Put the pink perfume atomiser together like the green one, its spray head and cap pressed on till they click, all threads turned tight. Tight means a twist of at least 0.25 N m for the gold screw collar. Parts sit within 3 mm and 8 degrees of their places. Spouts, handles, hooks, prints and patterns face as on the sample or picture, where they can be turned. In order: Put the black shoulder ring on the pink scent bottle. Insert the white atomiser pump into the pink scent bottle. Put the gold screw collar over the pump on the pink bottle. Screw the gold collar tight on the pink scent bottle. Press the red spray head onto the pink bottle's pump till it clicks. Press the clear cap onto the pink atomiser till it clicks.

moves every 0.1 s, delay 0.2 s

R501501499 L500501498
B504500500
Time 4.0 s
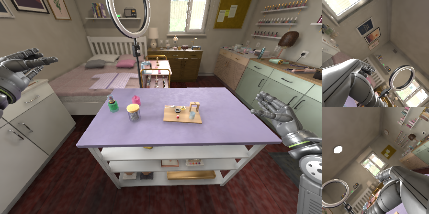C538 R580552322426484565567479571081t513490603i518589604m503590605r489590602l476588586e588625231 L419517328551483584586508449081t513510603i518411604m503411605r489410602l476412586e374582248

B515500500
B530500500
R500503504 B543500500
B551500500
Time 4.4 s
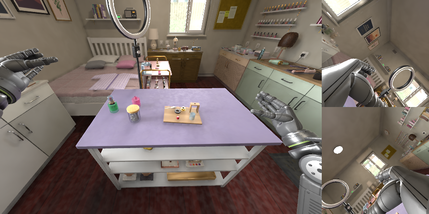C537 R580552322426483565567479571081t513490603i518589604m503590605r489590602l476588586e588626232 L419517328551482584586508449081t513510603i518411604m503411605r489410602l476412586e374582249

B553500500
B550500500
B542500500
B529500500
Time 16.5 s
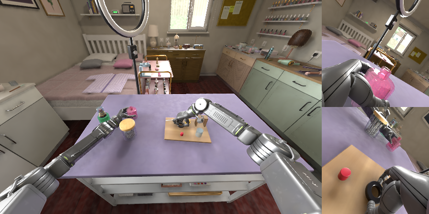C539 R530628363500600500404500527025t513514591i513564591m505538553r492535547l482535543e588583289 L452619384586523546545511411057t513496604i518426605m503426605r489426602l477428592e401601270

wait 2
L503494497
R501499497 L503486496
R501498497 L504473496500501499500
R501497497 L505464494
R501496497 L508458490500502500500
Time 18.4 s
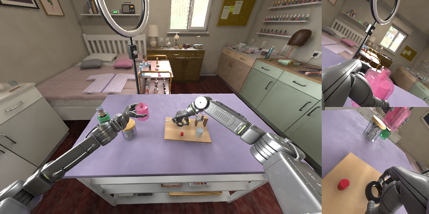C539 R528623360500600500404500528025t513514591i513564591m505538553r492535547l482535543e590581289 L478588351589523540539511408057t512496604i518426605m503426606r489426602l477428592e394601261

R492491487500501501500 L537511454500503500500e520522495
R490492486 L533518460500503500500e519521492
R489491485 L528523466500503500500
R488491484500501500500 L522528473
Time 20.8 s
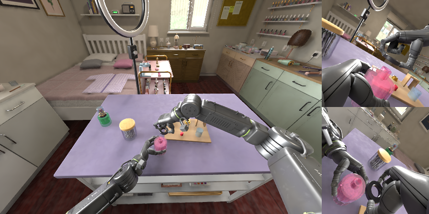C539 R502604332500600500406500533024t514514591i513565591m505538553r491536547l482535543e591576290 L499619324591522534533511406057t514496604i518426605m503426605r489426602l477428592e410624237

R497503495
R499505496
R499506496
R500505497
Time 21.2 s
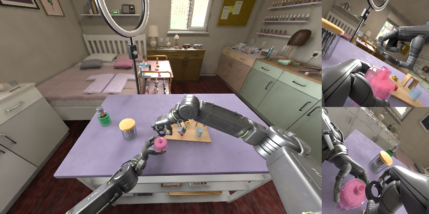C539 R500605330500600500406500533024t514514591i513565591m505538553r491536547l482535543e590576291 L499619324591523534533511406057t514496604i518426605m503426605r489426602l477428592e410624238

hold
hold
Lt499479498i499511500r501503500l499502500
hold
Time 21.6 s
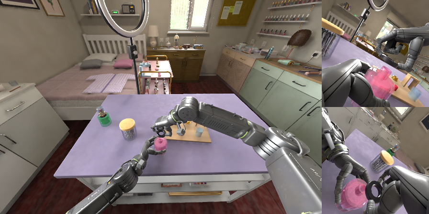C539 R500606329500600500406500534024t514514591i513565591m505538553r491536547l482535543e590576291 L499619324591523534533511406057t514496604i518426605m503426605r490426602l477429592e410624238

hold
R500501495
R500501491
R499502487
R498502485
R498504487
R499506489t500510497
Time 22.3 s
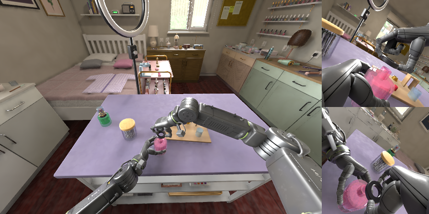C539 R499606328500600500406500534024t514514591i513565591m505538553r491536547l482535543e590577291 L499619324591523534533511406057t513496604i518426605m503426605r490426602l477429591e410624237

R500505493499500500500 Lr500503500l501502501
hold
hold
Ll500501500
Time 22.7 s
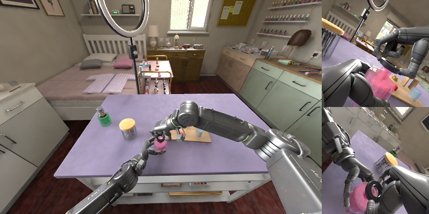C539 R499607324500600500406500534024t514515591i513565592m505538553r491536547l482535543e591578290 L499619324591523534533511406057t513496604i518426605m503426605r490426602l477429592e410624238

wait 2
R501502499
R501504499
R501506499
R501507499
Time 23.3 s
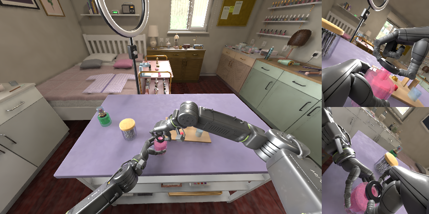C539 R499608324500600499406500534024t514515591i513565592m505538553r491536547l482535543e591578290 L499619324591523534533511406057t513496604i518426605m503426605r490426602l477429592e410624238

R501507498
R501507498
R501507498
R501508499
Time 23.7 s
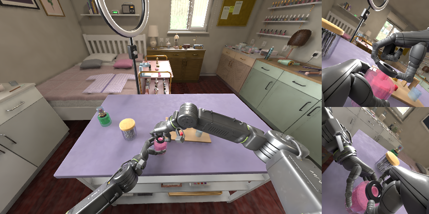C539 R499610324500600499406500534024t514515591i513565592m505538553r491536547l482535543e591579290 L499619324591523534533511406057t513496604i518426605m503426605r490426602l477429592e410624238

R501508499
R501507499
R501507498
R501507498
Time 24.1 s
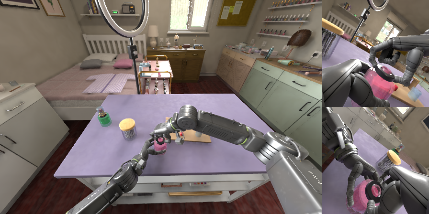C539 R499612324500600499406500534024t514515591i513565592m505538553r491536547l482535543e591580289 L499619324591523534533511406057t513496604i518426605m503426605r490426602l477429592e410624238

R501506498
R501500498 L500500499t498479498m501505499
hold
hold
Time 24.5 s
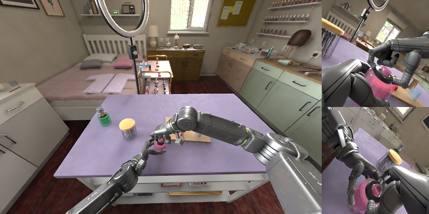C539 R499613324500600499406500534024t514515590i513565591m505538553r491536547l482535543e591581289 L499619324591523534533511406057t513496604i517426605m503426605r490426602l477429592e410624238

hold
R501501498
hold
Rt499508498i501490498 Lt499477498i500512500m500506500r500503500l500502500
Rt500504499i501496499 Lt501467494i500517499m500509499r500505500
Rt500499500i500501500 Lt501464493i500519499m500510499l500503501
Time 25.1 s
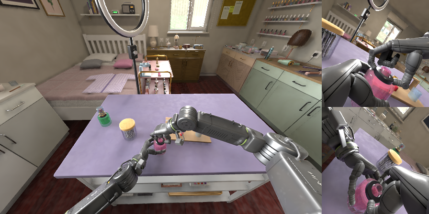C539 R499613324500600499406500534024t514515590i513565592m505538553r491536547l482535543e591581289 L499619324591523534533510406057t513496604i517426605m504426605r490426602l477429592e410624238

Rt500499500
Rt499498500i499501500
Rt500498500i500502500 Ll501502500
Rt499497500i499503500
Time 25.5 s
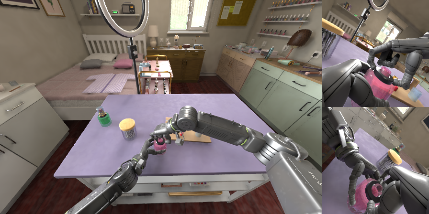C539 R499613324500600499406500534026t514513591i513567591m505538553r491536547l482535543e591581289 L499619324591523534533510406056t513495604i517426605m504426605r489426602l477429592e410624238

R501498499500502500500i500503500
R501495499499504501500t500498500
R503491501498509503500i500501500m500500501r500500501l500500501
R505488505497513505500m500499504r500499504l500500502
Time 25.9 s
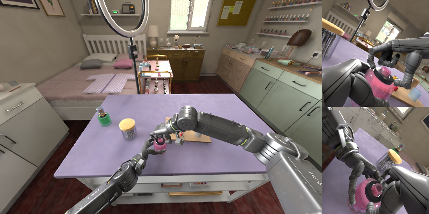C539 R499613324500600499406500535031t513510591i513570591m505538553r491536547l482535543e591581289 L499619324591523534533510406056t513495604i517426605m504426605r489426602l477429592e410624238

R510491514496517506500i500499500m500500505r500499503l501498503
R515497523495520507500m500500505r500498505l501498504
R520503531495521507500m500500505r500500503l500499502
R523506535495522508500m500499504r500501503l500500502
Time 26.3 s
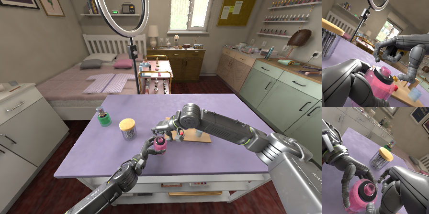C539 R500609327494600496413497548031t513510591i513570591m505537557r491535550l482534545e592580288 L499619324591522534533510406056t513495604i517426605m504426605r489426602l477429592e410624238

R523507537495522508500m500499503r500500502
R524508537495522508500r500500502l501500501
R523508537495522507500l501500501
R523508536496522507500r500500501l500500501
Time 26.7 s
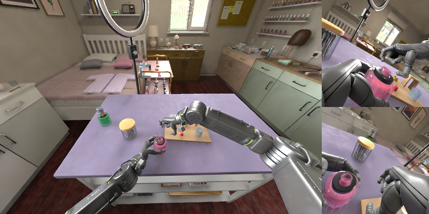C539 R507611339483598492428494569030t513510591i513569591m505536562r491535554l482533548e595582285 L499619324591523534533510406056t513495604i517426605m504426605r489426602l477429592e410624238

R523508536495522507500r500499501l500500501
R523508536495522508500l500500502
R523508536495522508500
R523508536496522508500e486502509
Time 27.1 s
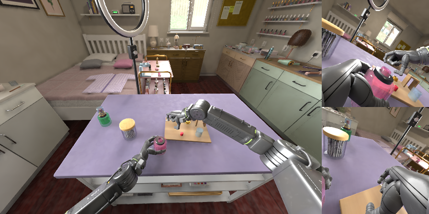C539 R514613352473596491449493586030t513510591i513569591m505536562r491534555l482533549e596584284 L499619324591523534533510406056t513495604i517426605m504426605r489426602l477429592e410624238

R523508536496522507500
R523508535496522507500
R519511528495521507500
R514513521496520507500
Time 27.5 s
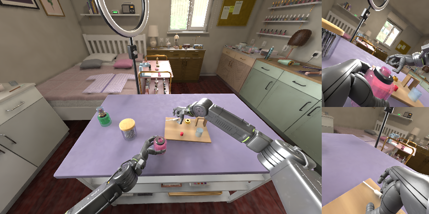C539 R521616365462592494473495596030t513510591i513569591m505536562r491534555l482533550e594584285 L499619324591523534533510406056t513495604i517426605m504426605r489426602l477429592e410624238

R509514511497516505500
R505511504498512504500
R502507500
hold
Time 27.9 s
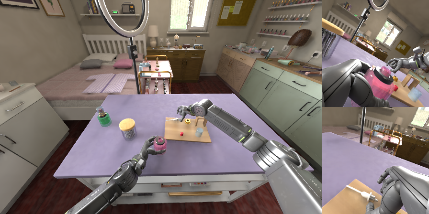C539 R526620373455589498494499600030t513510591i513569591m505536562r491534555l482533550e592586285 L499619324591523534533510406056t513495604i517426605m504426605r489426602l477429592e410624237

Lt502464493l500503501
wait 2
R501503497t500504500i500496500 Ll500502500
R500506497500501500500t501510500i501490500
R500508496t500504500i500498500
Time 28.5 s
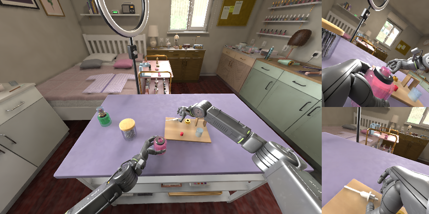C539 R526621373453589499498500600030t513510591i513569591m505536562r491534555l482533550e592587285 L499619324591523534533510406056t513495604i517426605m504426605r489426602l477429592e410624237

R500509497t500508498i501493498m500500498r500500498l501500498
R501509497t500501500i500496500m500500501r501500500l501500500
R501510497500501501500m500500501
R501509497t501500501i500498501r500500501l500500501
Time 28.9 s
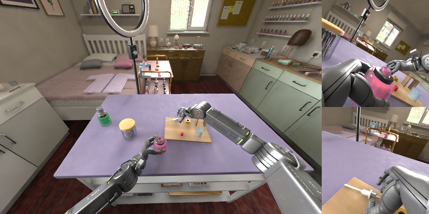C539 R525623373453589500499500600020t513517590i514563591m505536562r491534555l482533550e591588285 L499619324591523534533510406056t513495604i517426605m504426605r489426602l477429592e410624237

R501508497t500501500i500498500
R501505497500500500500t501508498i502491497m500500498r499500499l500500499
Rt500501500i500499500m500501500r499500500l500500499
Rt501500500r500500501l501500500
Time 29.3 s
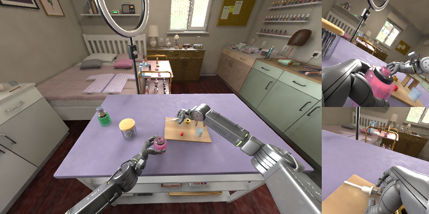C539 R525626373453588500500500600016t514519591i514558591m505536563r492534555l482533550e591590284 L499619324591523534533510406056t513495604i517426605m504426605r489426602l477429592e410624237

Rt500498501i499504502m500500501r500500501l500500501
hold
Ri500501500
Rt500505500i500495500
